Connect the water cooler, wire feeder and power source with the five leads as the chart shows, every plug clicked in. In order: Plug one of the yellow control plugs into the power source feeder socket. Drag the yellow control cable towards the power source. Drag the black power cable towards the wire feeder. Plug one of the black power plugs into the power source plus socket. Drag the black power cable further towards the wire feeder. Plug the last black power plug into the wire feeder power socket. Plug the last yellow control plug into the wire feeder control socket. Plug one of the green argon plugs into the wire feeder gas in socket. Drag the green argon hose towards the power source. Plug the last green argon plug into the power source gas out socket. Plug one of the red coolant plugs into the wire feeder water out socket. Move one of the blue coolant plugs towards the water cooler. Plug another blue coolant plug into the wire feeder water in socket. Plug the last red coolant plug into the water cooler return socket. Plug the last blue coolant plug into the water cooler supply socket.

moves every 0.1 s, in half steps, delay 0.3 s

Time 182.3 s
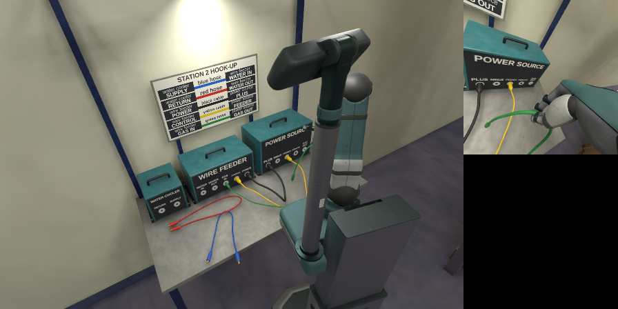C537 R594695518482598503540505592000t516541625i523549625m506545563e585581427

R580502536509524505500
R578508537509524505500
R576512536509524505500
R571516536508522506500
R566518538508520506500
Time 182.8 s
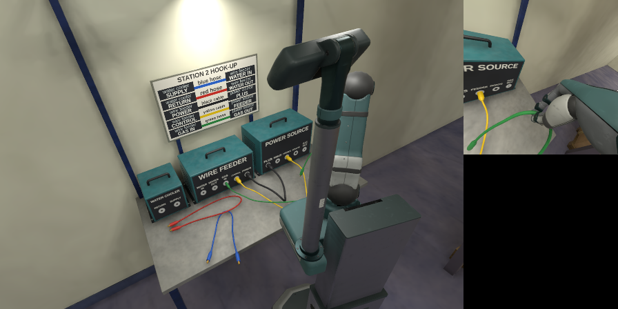C537 R614695529479597513559502581000t516541625i523549625m506545563e591584435

R564520537508520506500
R562520536508520506500
R562520536508520506500
R559518534508518506500
R538512522507512504500
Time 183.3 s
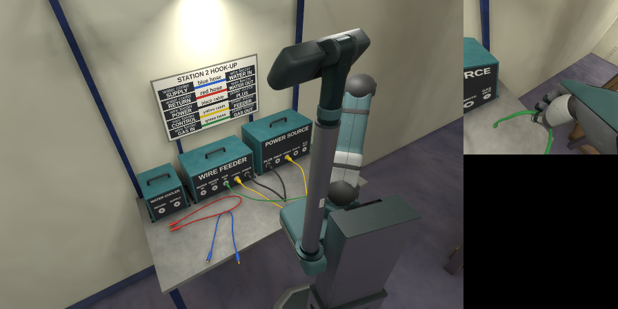C537 R631700540477594524573501568000t516541625i522549625m506545563e599591446

hold
hold
hold
hold
hold
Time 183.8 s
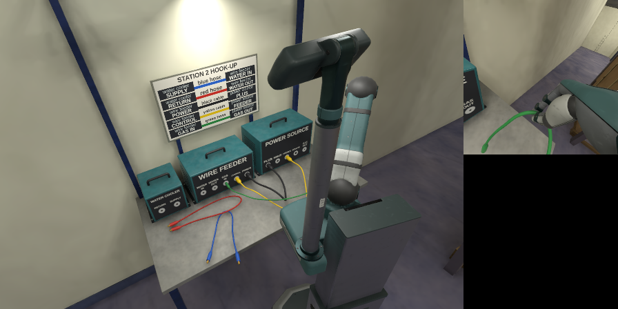C537 R638702545476592530579501561000t516541625i522549625m506545563e603595451

hold
hold
R499500502
hold
hold
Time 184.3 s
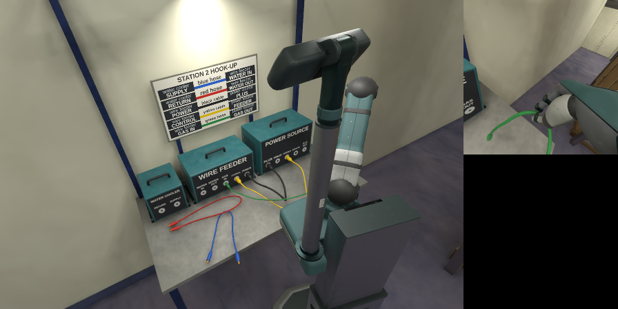C537 R639702545476592530579501561000t516541625i522549625m506545563e603595451

hold
hold
hold
hold
hold
